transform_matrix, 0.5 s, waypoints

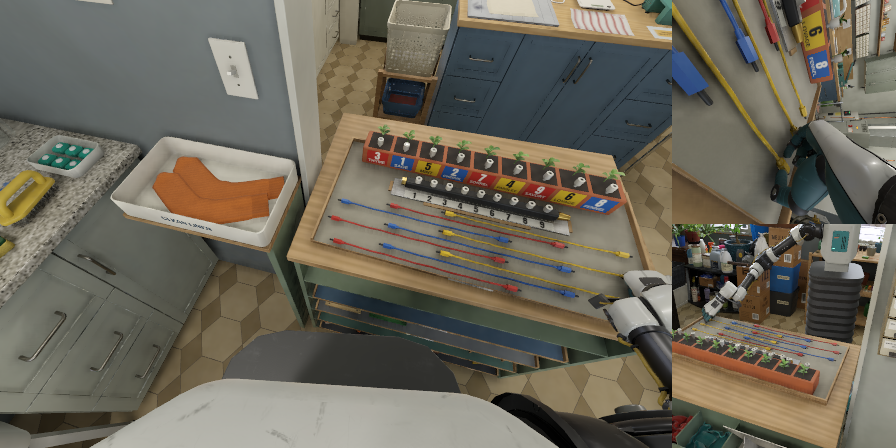R 314 -709 13, -17 -52 -84, 97 -24 -5, 9, tips 17 29 107, 18 63 108, 7 43 74, -10 41 66, -21 39 60. Base. Head 3 57. Camera 60 -2 691, 54 3 -84, 6 -100 0
matrix: 0.174 0.970 -0.172 0.314 0.821 -0.239 -0.518 -0.709 -0.544 -0.052 -0.838 0.013; gripper: 0.009; thumb: 0.017 0.029 0.107; index: 0.018 0.063 0.108; middle: 0.007 0.043 0.074; ring: -0.010 0.041 0.066; little: -0.021 0.039 0.060
base: 0.000 0.000 0.000
head: 0.057 0.994

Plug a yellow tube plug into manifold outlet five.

matrix: 0.173 0.969 -0.177 0.312 0.822 -0.241 -0.516 -0.709 -0.543 -0.056 -0.838 0.010; gripper: 0.006; index: 0.018 0.054 0.108; middle: 0.006 0.044 0.074
